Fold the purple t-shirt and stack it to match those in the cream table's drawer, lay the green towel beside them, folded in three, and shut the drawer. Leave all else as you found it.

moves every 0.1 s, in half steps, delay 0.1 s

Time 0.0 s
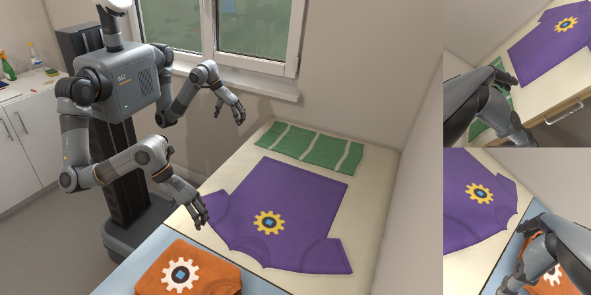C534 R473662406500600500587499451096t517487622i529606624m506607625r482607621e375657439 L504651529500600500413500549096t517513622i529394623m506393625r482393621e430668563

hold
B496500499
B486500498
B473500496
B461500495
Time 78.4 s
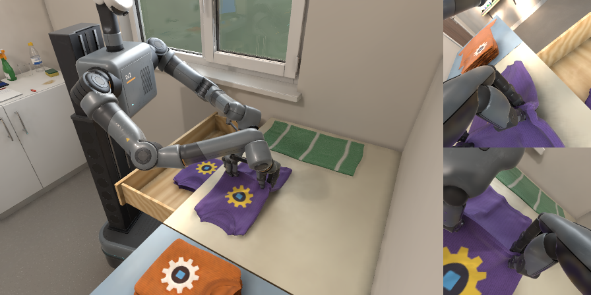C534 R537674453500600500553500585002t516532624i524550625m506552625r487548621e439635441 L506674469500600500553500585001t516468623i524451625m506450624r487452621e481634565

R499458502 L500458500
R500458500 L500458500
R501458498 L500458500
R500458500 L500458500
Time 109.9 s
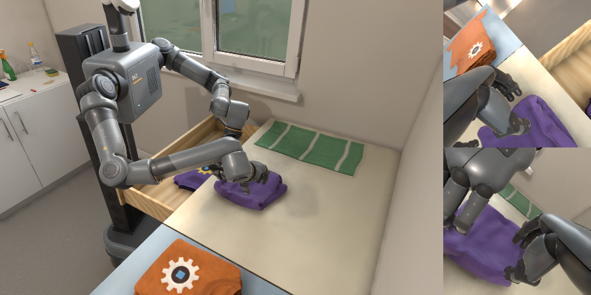C534 R523665440508599512552485584044t517516623i526577625m506577625r485577621e421634419 L500665462508599513553485584044t517483623i526423625m506423624r485423621e493623560

R457484523490500508500 L538490548495500504500
R456490524490500508500 L540492549495500504500
R460492529491500506500 L541496552495500504500
R466494535491500506500 L542494550495500504500
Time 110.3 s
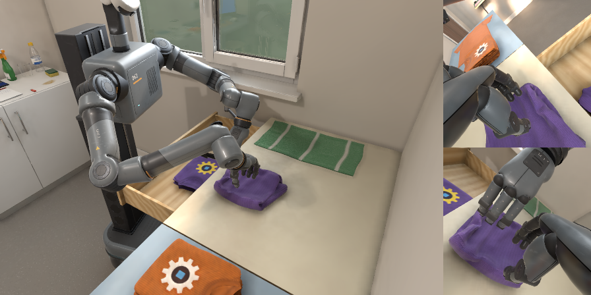C534 R514662444503600504553495585044t517516623i526577625m506577625r485577621e415634416 L508662472505600508553491584044t517483623i526423625m506423624r485423621e494624570

R474496541 L542494550495500504500
R481498545 L542494550495500504500
R488500549 L540496549495500504500
R493502552 L543496544495498504500
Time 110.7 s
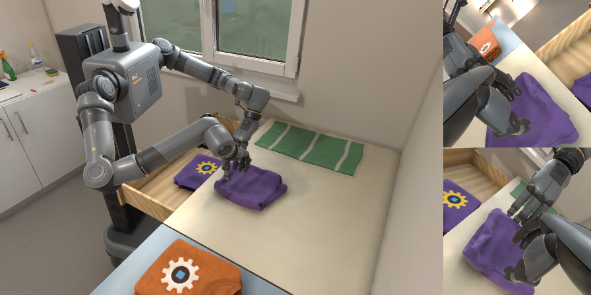C534 R507661453501600500553500585044t517516623i526577625m506577625r485577621e412634415 L517661483502600503553496584044t517483623i526423625m506423624r485423621e495625579

R495504553 L547498537
R499504554 L551500528498496503500
R503504554500502500500 L556500517499494502500
R507502552500504500500 L557504508500492500500
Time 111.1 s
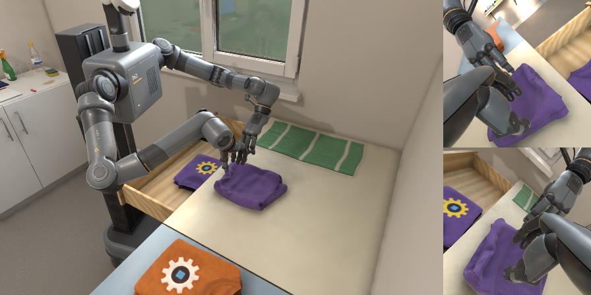C534 R506661464500600500553500585044t517516623i526577625m506577625r485577621e413636417 L527661491500600500552500585044t517483623i526423625m506423624r485423621e495624583

R513502551500508500500 L559506500500492500500
R517504548500510500500 L562504499500492500500
R520504543500510500500 L558504499501492498500
R520504536500510500500 L549504498499492497500
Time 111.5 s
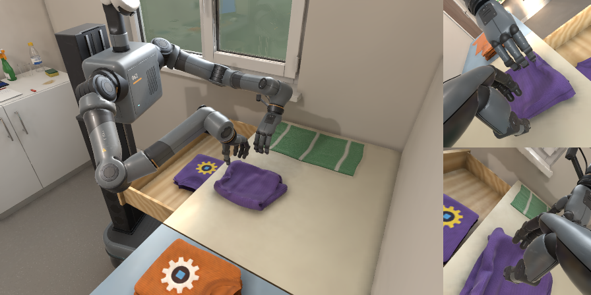C534 R509662475500600500558500582044t517516623i526577625m506577625r485577621e418639420 L540662492499600500547500588044t517483623i526423625m506423624r485423621e497620577

R513504527500508500500 L535504496499494497500
R509502520501504498500 L524502499
R505500510501502498500 L512500500500498500500
hold
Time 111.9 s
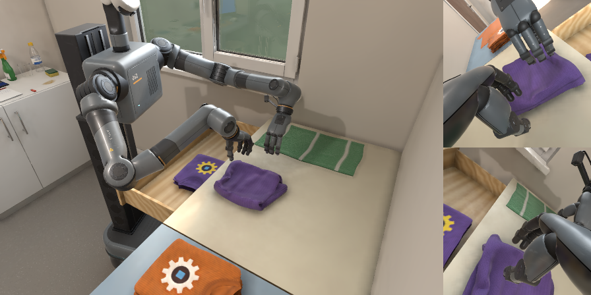C534 R512663482500600500562500578044t517516623i526577625m506577625r485577621e422640423 L549663492500600500543500590044t517483623i526423625m506423624r485423621e497617571

hold
hold
hold
R499500502 L501500503 B501500499
R498500503 L500500504 B501500497
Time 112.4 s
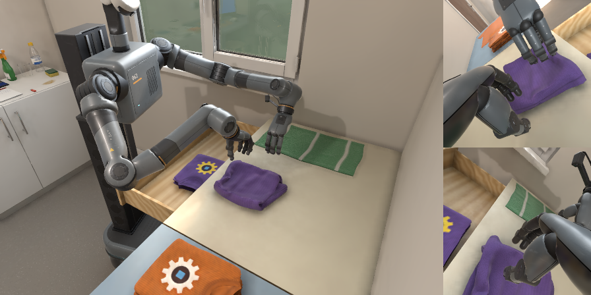C534 R512663482500600500562500578044t517516623i526577625m506577625r485577621e422640423 L549663492500600500543500590044t517483623i526423625m506423624r485423621e497617571

R498500506 L497500508500498500500 B502500494
R497500508500498500500 L496500510 B503500491
R496498510 L497500512500498500500 B503500489
R498500515500498500500 L496502517500498500500 B504500487
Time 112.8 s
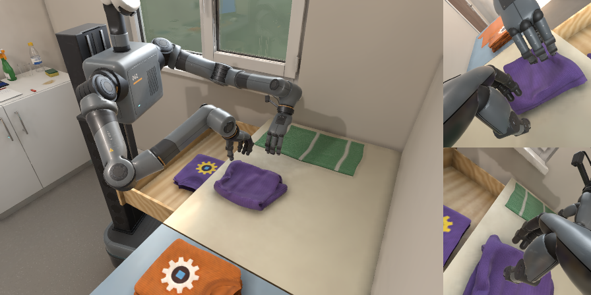C534 R512663482501600500563500578044t517516623i526577625m506577625r485577621e421640423 L549663491500600500543500590044t517483623i526423625m506423624r485423621e499618571

R497500519500496500500 L497500524500496500500 B505500485
R499500523500494500500 L498500529500494500500 B505500483
R500500526500494500500 L498502537500494500500e501506543 B506500482
R500500531500494500500 L497500538500494500500 B507500481
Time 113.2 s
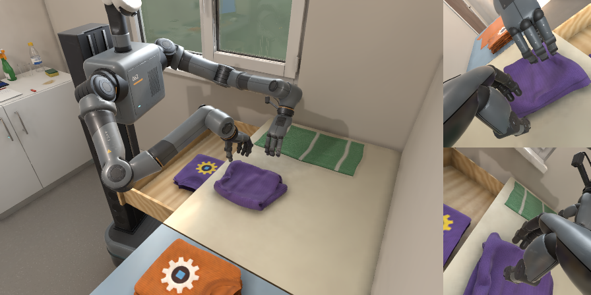C534 R511663480501600500564500577044t517516623i526577625m506577625r485577621e420641422 L548663488500600500544500590044t517483623i526423625m506423624r485423621e502620572

R500500533500492500500 L498500541500494500500 B507500480
R501500536500492500500 L497500546500494500500 B507500478
R500500538500492500500 L498498548500492500500 B507500477
R500498540500492500500 L498500551502492501500 B508500476
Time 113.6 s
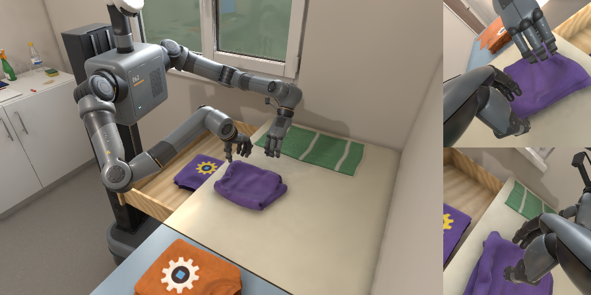C534 R511663479500600500565500576044t517516623i526577625m506577625r485577621e419641422 L548663487500600500546500589044t517483623i526423625m506423624r485423621e507622575

R500500540500492500500 L499500554501490503500 B508500476
R502500542502492501500 L501500555499490502500 B508500476
R504500543502490501500 L501502555500492500500 B508500477
R503498544500490500500 L501500555500492500500 B508500477
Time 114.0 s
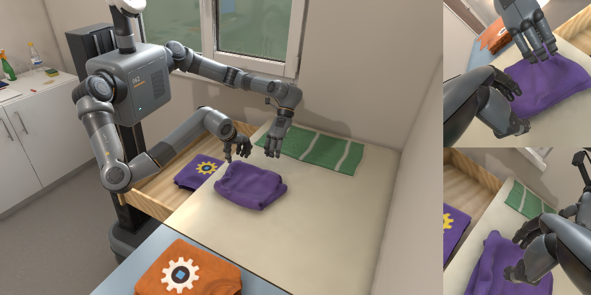C534 R510663478500600500566500575044t517516623i526577625m506577625r485577621e419642422 L548663486500600500546500589044t517483623i526423625m506423624r485423621e511624578

R503500544500490500500 L501500555502490501500 B507500477
R504498543501492498500 L500500552502490501500 B507500478
R503500540501492498500 L498500551500492500500 B507500480
R503500540500492500500 L501498550500492500500 B507500481
